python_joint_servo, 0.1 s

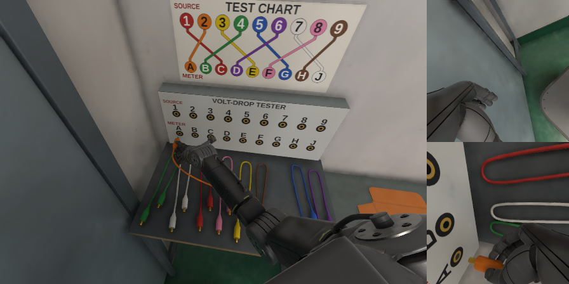R joints 22 4 -11 71 19 -39 169, 672 -141 976, 96 27 1, -1 6 -100, 12, tips 13 28 104, 20 51 105, 5 54 106, -9 36 47, -18 35 43. L joints -52 5 0 114 0 -46 0, 124 223 792, -34 6 -94, -94 4 34, 81, tips 13 10 103, 18 -89 104, 3 -90 105, -11 -90 102, -24 -88 86. Torso joints 904. Base. Head -26 47. Camera 123 -34 1574, 61 -30 -73, -43 -90 0
right.servo_j([0.380, 0.068, -0.192, 1.248, 0.340, -0.689, 2.958])
right.gripper.move(0.012)
right.move_thumb(0.013, 0.028, 0.104)
right.move_index(0.020, 0.051, 0.105)
right.move_middle(0.005, 0.054, 0.106)
right.move_ring(-0.009, 0.036, 0.047)
right.move_little(-0.018, 0.035, 0.043)
left.servo_j([-0.906, 0.083, -0.001, 1.998, 0.002, -0.795, 0.006])
left.gripper.move(0.081)
left.move_thumb(0.013, 0.010, 0.103)
left.move_index(0.018, -0.089, 0.104)
left.move_middle(0.003, -0.090, 0.105)
left.move_ring(-0.011, -0.090, 0.102)
left.move_little(-0.024, -0.088, 0.086)
torso.move(0.904)
base.move(0.000, 0.000, 0.000)
head.move(-0.449, 0.820)

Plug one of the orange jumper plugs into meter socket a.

right.servo_j([0.381, 0.067, -0.183, 1.226, 0.350, -0.640, 2.953])
right.gripper.move(0.000)
right.move_thumb(0.014, 0.045, 0.098)
right.move_index(0.018, 0.042, 0.102)
right.move_middle(0.004, 0.043, 0.101)
